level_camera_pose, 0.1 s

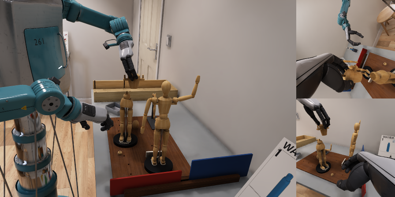R -148 350 623, -11 82 56, 98 0 19, 33, tips 15 23 125, 24 71 126, 6 71 125. L -42 234 837, 42 91 -6, -5 9 99, 26, tips 15 -27 124, 24 -68 125, 7 -67 125. Base. Camera 1333, 2 36 93, 100 -6 0
R463588406489582556598500519033t500500500i500500500m500500500 L490559459542591494495509599026t500500500i500500500m500500500 B500500500

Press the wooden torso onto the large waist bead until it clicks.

R463588406489582556598500519034 L485558461540591488508509599011t502479494i499510498m500508497
